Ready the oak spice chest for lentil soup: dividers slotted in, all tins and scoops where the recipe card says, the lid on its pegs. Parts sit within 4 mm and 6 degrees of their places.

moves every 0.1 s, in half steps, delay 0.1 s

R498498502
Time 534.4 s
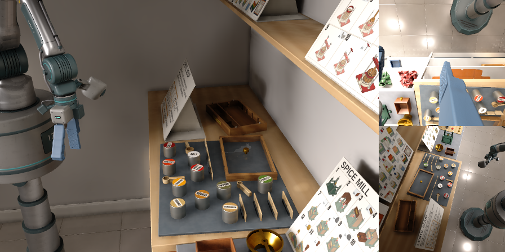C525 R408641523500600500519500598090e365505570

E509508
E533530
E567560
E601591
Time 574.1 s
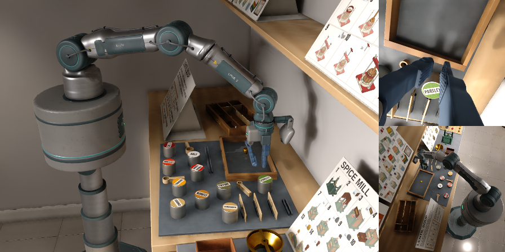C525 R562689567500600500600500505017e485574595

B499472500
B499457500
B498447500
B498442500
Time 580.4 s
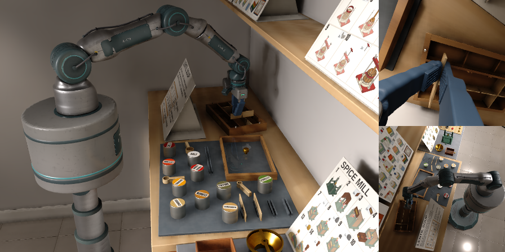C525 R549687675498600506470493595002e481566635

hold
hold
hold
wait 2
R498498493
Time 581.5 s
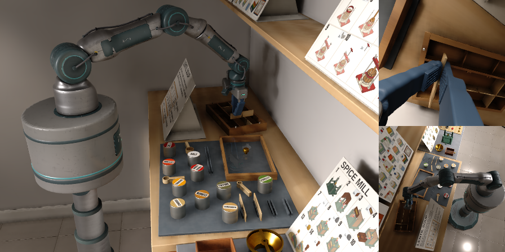C525 R550687675498600507470493595002e481566635

B500510500
B501525500
B502541500
B502552500
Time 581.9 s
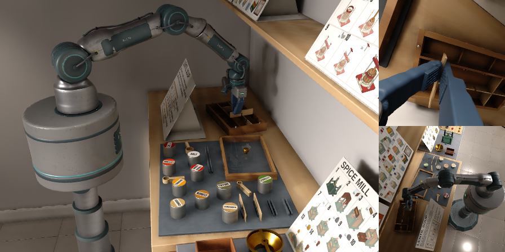C525 R549686680498600508470492595002e481566640

B502558500
B502557500
B502551500
B502539500
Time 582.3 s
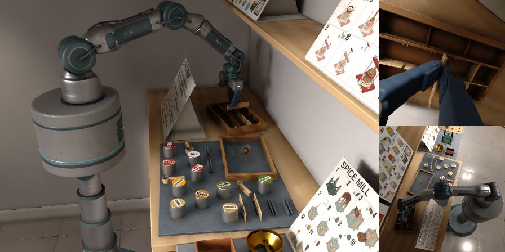C525 R548687705498600507470493595002e479566662

B501523500
hold
hold
hold
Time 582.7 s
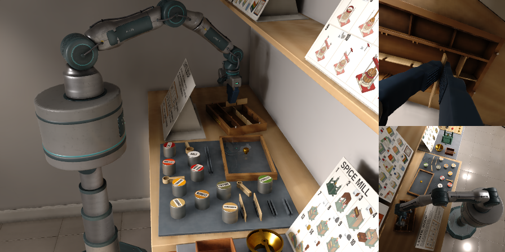C525 R547687712498600507470493595002e479566672

hold
hold
R499502502496500505500
R500506500493500508500
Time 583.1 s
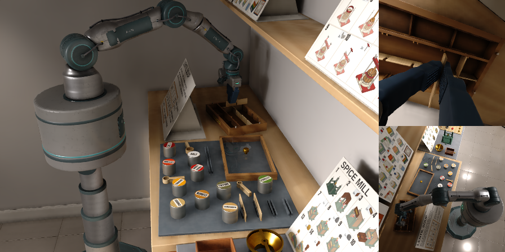C525 R547687712498600507470493595002e479567672

R500512500493500508500
R496514499
R497516497
R497516497
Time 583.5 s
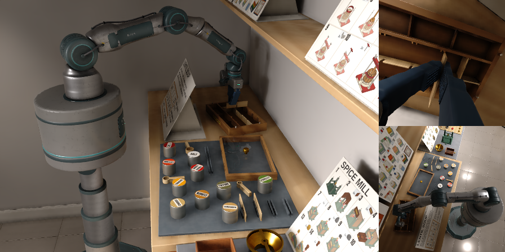C525 R548690713493600503470495595002e480574674

R497514497
R499510497
R501504498
R501502498501500498500
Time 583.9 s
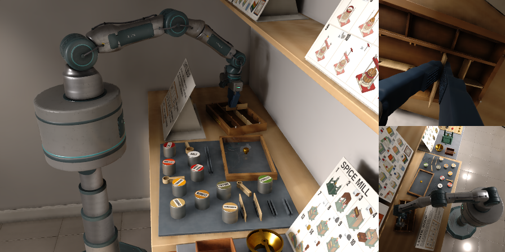C525 R548693713494600503470495595002e480576674

R501504498504500495500
R499510497504500493500
R499518497502500492500
R499528497502500494500
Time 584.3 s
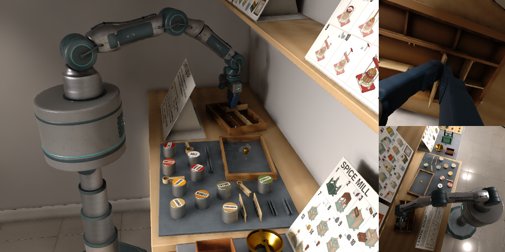C525 R548695712497600505470494595002e480575674

R498528499
R499522497501500498500
R499512497
R499508497
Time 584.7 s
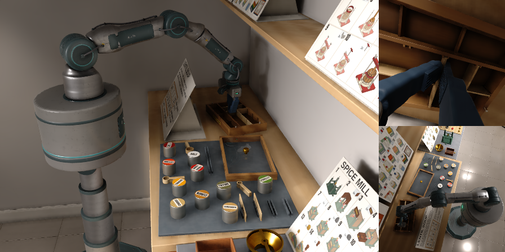C525 R548700712500600505470495595002e480578674

hold
hold
R499496497
hold
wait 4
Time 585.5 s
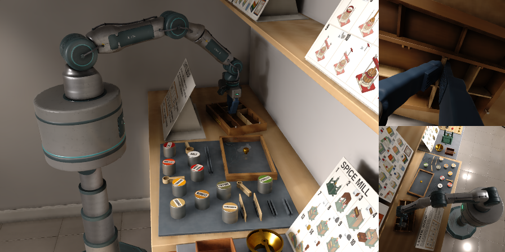C525 R548701712499600505470495595002e480578674

hold
hold
R497496497500500500510
R496498499500500500508
R497500501
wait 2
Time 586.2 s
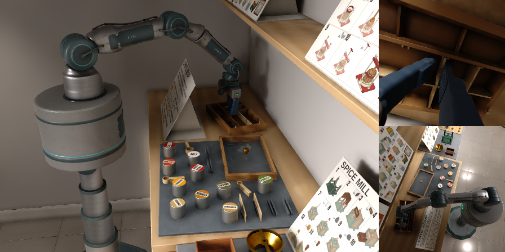C525 R548701713499600505470495595014e480579674

R497496497
hold
hold
R497492497
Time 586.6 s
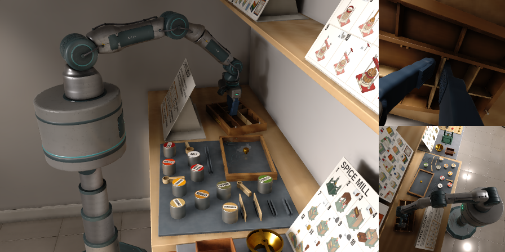C525 R548701713499600505470495595014e480579674

R496470499
R497442497
R498420480500508500500
R497418455500516500503
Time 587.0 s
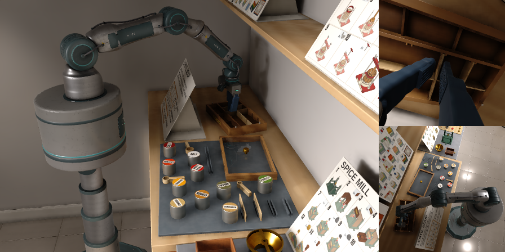C525 R548694713500600505470495595014e480574674

R499444418500526500503
R502476389498536500503
R502498370498542502500
R501500367498544502500
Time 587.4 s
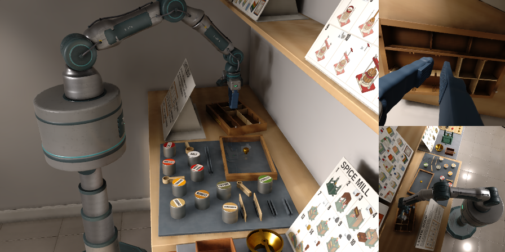C525 R548685695501600505491495599017e479560666

R499500366498544502500
R499500364498544500500
R500500363498544500500
R501500364498544500500
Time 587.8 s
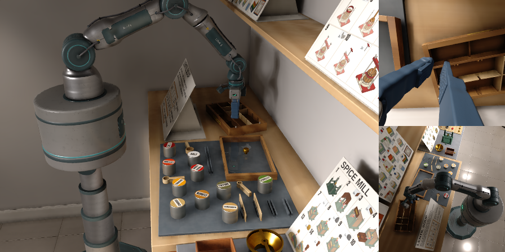C525 R549686668502600504522496597017e482554652

R501500365498544501500
R501500366496544501500
R501500366496544502500
R501502368496542502500
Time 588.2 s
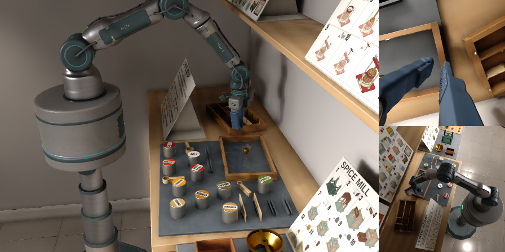C525 R549686640502600503551497586017e483551636

R499502367498542501500
R501500366497544500500
R501500365497544500500
R501500368499544501500
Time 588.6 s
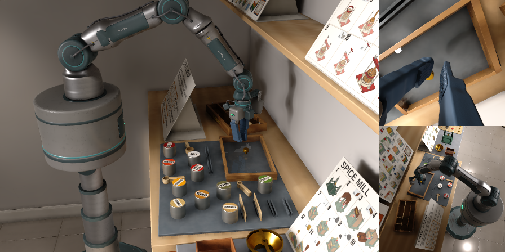C525 R550687613502600501575498566017e484552620

R501502369499544502500
R502502367497544501500
R500500368497544501500
R501500369497542501500
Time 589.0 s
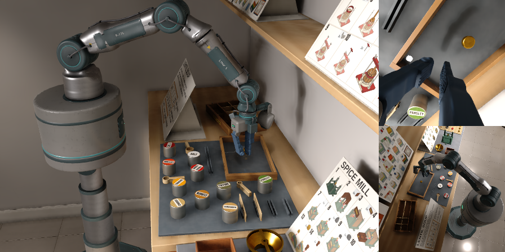C525 R551688585501600501592499540017e483556605

R500500371497542501500
R500500381498540501500
R500500406498532500500
R499498435498522500500
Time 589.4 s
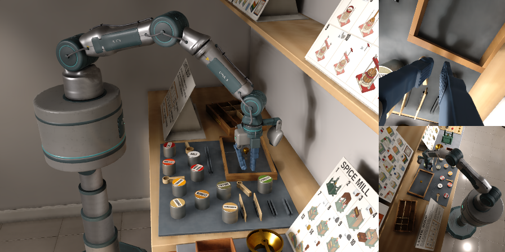C525 R551689560500600500599500512017e481565591

R499498470
R498496492498504500500
R498498502
hold
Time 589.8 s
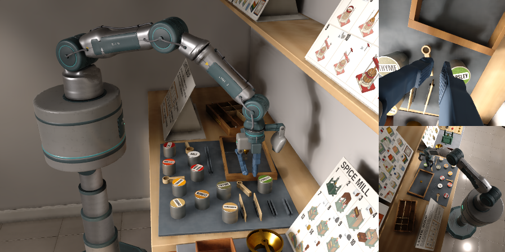C525 R551689553500600500600500504017e480569586

hold
hold
R498496504
R498496508
hold
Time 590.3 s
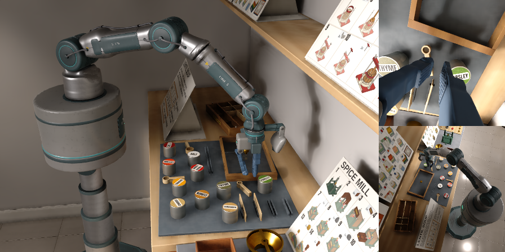C525 R551689553500600500600500504017e480569586

R496496504
hold
hold
B500497500
B499487500
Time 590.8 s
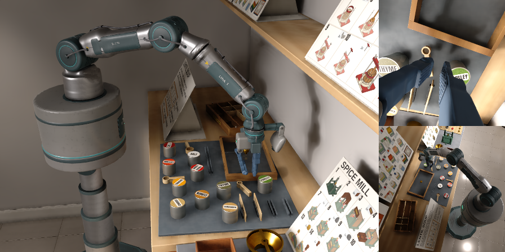C525 R551689554500600500600500504017e480568586

B498471501
B496457502
B496450502
B496453501
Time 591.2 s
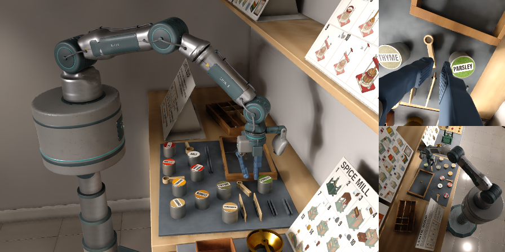C525 R551689545500600499600500504017e481568577

B497464501
B499481500
hold
hold
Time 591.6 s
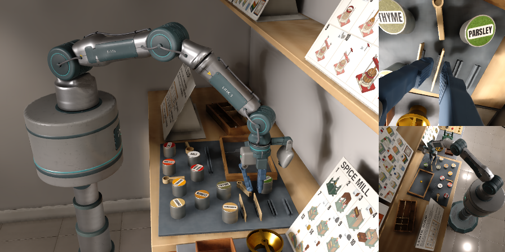C525 R552689529500600500600500505017e481568562

hold
hold
hold
hold
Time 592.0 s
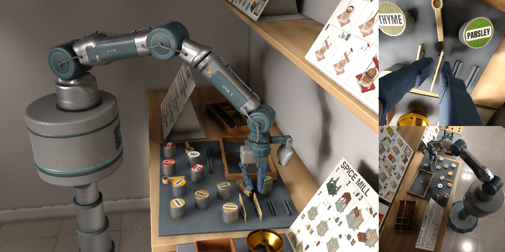C525 R552689530500600500600500505017e481568562

hold
R498510500
R496522498
R496534498
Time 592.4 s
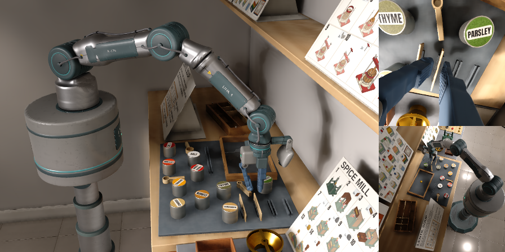C525 R552689530500600500600500505017e481569562

R498536502
R496538504
R494532502
R494522502
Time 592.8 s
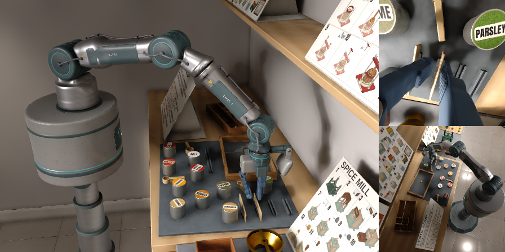C525 R552698529499600500600501505017e482575561

R494512502
R496504502
hold
R496498502500500500483
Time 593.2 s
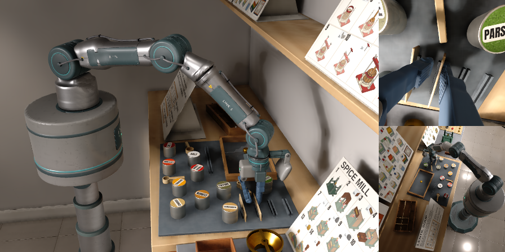C525 R551701529500600500600500505017e483578561

hold
hold
hold
hold
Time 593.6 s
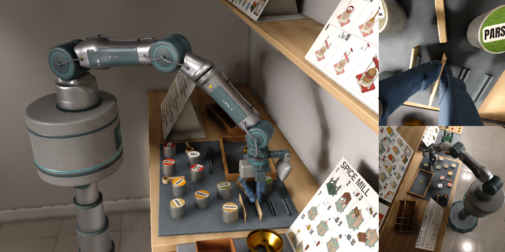C525 R551701529500600500600500505003e483578561

hold
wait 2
R496470506500500500500
R497440514500496500500
R498414546500484498500
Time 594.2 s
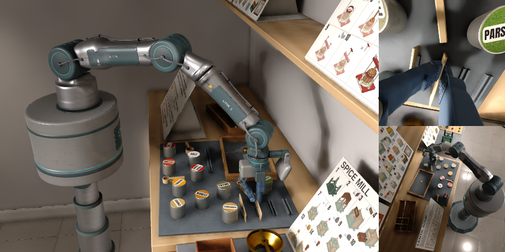C525 R551700529500600500600500505002e483576561

R497416582500470500500
R499444616500460500500
R501476634502452500500
R500496642502450499500
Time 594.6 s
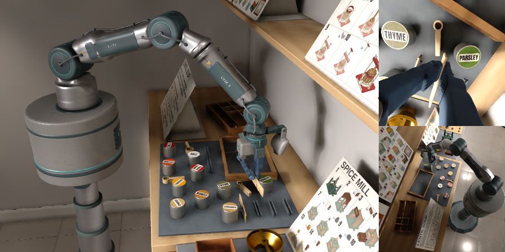C525 R551685544501600499597499523002e482559570

R500498641503448499500
R497496643503448499500
R497496642503450499500
R498498641502450497500
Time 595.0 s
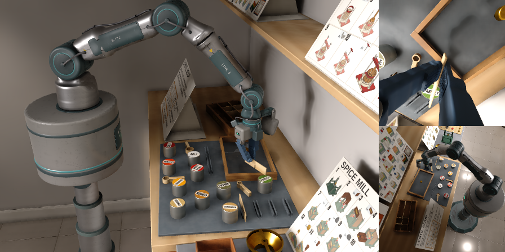C525 R552685572501600501583499556002e484553585

R499500641503450497500
R499498641504450499500
R497498642503450500500
R498498642503448500500
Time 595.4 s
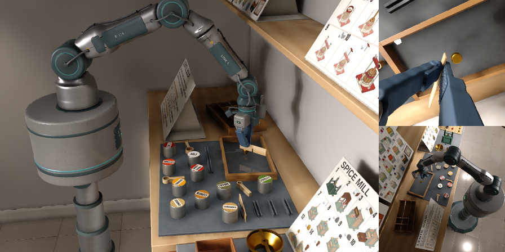C525 R552686601502600502558497582002e484551601

R499498642503448498500
R498498640504450498500
R498500639504450499500
R498500639504450499500
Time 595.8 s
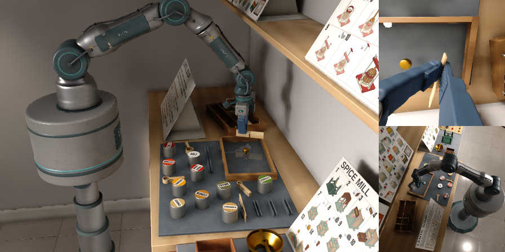C525 R552686630501600504525496597002e484553617

R498500640504450499500
R498498637504450500500
R498498628504452500500
R499498600504462500500
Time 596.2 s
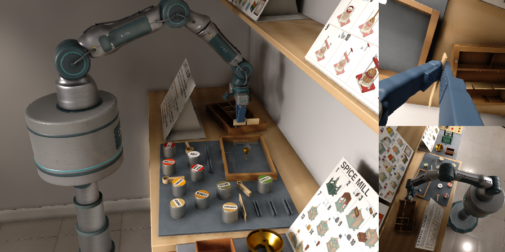C525 R552686659500600505489495599002e483559633

R498498571502474500500
R498498532502488501500
R497496510502496499500
hold
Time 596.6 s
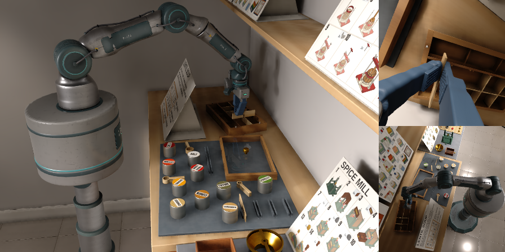C525 R552686675498600506469494595002e482565641

hold
hold
hold
R499496496
R500496494
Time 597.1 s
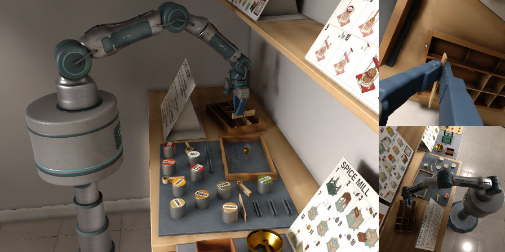C525 R551686675498600507469493595002e482564641

hold
hold
hold
B500503500
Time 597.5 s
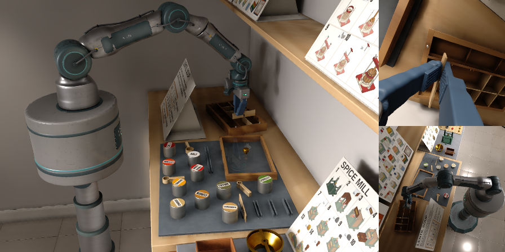C525 R552686674498600507469493595002e482564641

B501513499
B503529499
B504543498
B505550498
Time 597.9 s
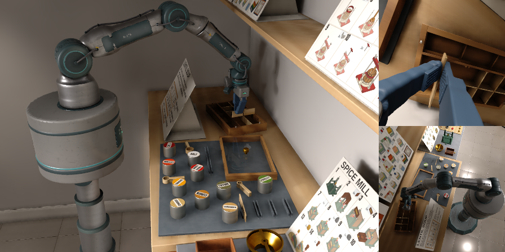C525 R552686681498600508469492595002e482564646

B505547498
B504536499
B502519499
hold
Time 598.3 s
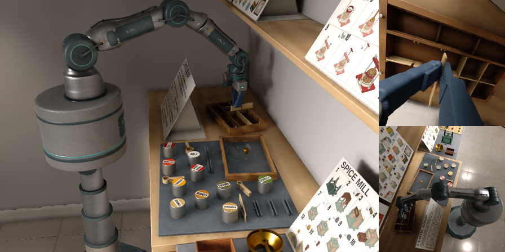C525 R552687699498600506470494595002e482565664

hold
hold
hold
hold
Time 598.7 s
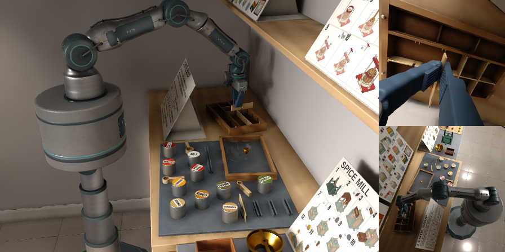C525 R552686698498600507470493595002e482564665

hold
hold
R497502495497502503500
R495510494494502506500
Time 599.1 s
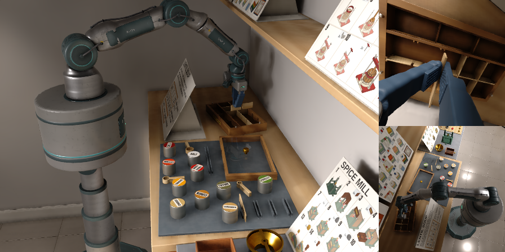C525 R552686698498600507470493595002e482564665

R495516496
R499514498
R499514498
R497518497
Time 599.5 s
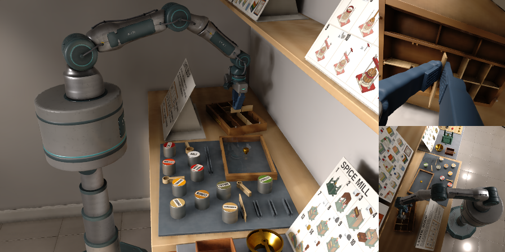C525 R552690698495600504471495596002e483569666

R497516497
R499510498
R501504498
R501502498501500498500
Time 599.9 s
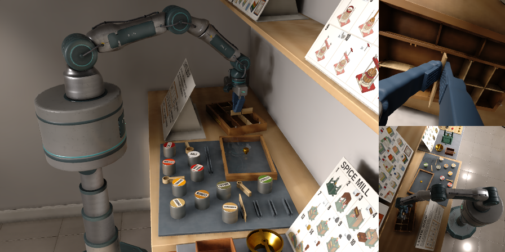C525 R552693698495600504471495596002e484572666

R500504500501500496500
R498508499502500492500
R497518497502500492500
R497526497502500492500
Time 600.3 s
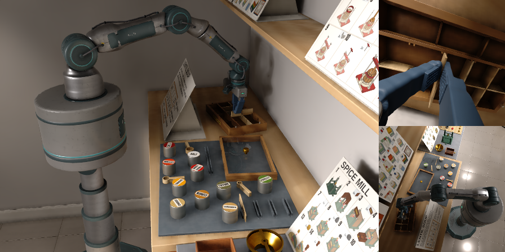C525 R553695698499600505471495595002e483572666

R497528497
R497522497
R497512497
R497506497
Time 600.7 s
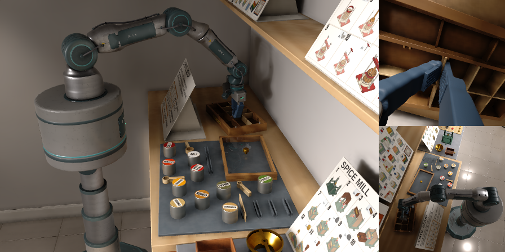C525 R552701698501600505470495595002e484574666

hold
hold
R496502499500500500510
R496502499500500500508
hold
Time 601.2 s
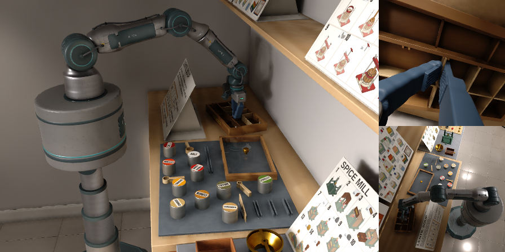C525 R552701698501600505470495595005e484575666

hold
hold
hold
hold
